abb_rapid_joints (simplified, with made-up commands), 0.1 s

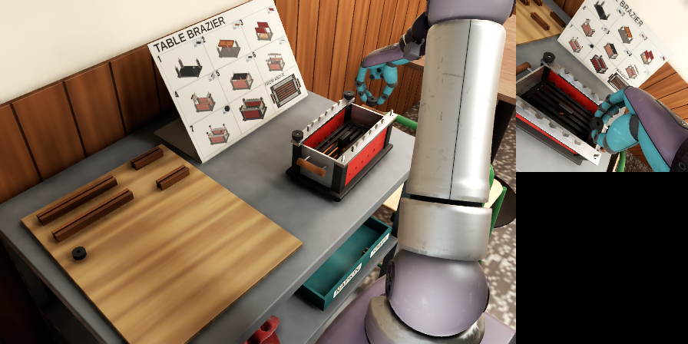R joints 55 40 -9 76 48 62 -94, 432 -437 170, 0 0 -100, 98 17 0, 18, tips 14 29 124, 23 63 125, 6 61 125, -10 43 56, -22 42 51. Torso joints 680. Base. Camera -30 397 738, 53 -54 -65, -71 -70 0
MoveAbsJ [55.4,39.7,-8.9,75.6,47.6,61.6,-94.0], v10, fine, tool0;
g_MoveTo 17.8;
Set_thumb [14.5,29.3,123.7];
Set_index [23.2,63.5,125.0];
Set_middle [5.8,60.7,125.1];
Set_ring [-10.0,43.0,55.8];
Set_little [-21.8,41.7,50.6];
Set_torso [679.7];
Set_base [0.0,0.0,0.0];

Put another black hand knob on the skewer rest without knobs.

MoveAbsJ [58.9,42.7,-10.0,70.8,48.0,62.9,-92.7], v300, fine, tool0;
g_MoveTo 3.0;
Set_thumb [16.0,41.9,120.3];
Set_index [22.0,55.5,122.5];
Set_middle [6.1,56.4,123.2];
Set_ring [-10.1,43.2,55.6];
Set_little [-21.5,41.7,50.5];
